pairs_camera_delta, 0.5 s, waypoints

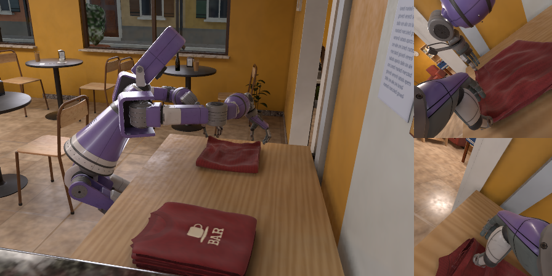R 268 8 1757, -13 92 38, 97 19 -13, 44, tips 15 17 125, 21 76 125, 4 76 125, -13 77 121. L 28 -16 1801, 11 94 34, -98 4 21, 44, tips 15 -17 124, 21 -76 125, 4 -76 125, -12 -77 122. Base. Camera 698, 3 -93 -36

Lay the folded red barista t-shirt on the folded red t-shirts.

R: position x=-2 y=+34 z=+14 rotation rx=+0.1 ry=+0.0 rz=+0.0 grip=-1 thumb thumb_x=+0 thumb_y=+0 thumb_z=+0 index index_x=+0 index_y=+0 index_z=+0 middle middle_x=+0 middle_y=+0 middle_z=+0 ring ring_x=+0 ring_y=+0 ring_z=+0 | L: position x=-1 y=+33 z=+16 rotation rx=+0.0 ry=+0.1 rz=-0.1 grip=+1 thumb thumb_x=+0 thumb_y=+0 thumb_z=+0 index index_x=+0 index_y=+0 index_z=+0 middle middle_x=+0 middle_y=+0 middle_z=+0 ring ring_x=+0 ring_y=+0 ring_z=+0 | base forward=+0 left=+0 turn_left=+0.0
